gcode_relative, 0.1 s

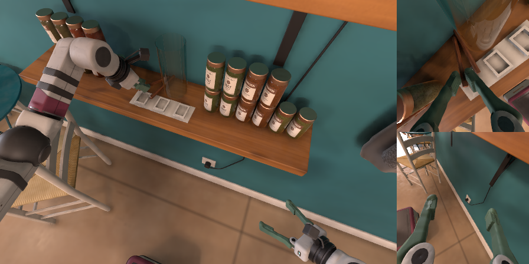R 499 -311 833, 46 73 -50, 81 -58 -9, 100. L 694 205 988, 48 -12 -87, -45 -88 -13, 10. Camera 315 -125 1479, 49 18 -86, 36 -93 1

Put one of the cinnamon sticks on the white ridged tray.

T2 G91 G1 X-6.9 Y4.7 Z2.2 A-1.6 B-1.4 C1.0 S6.4
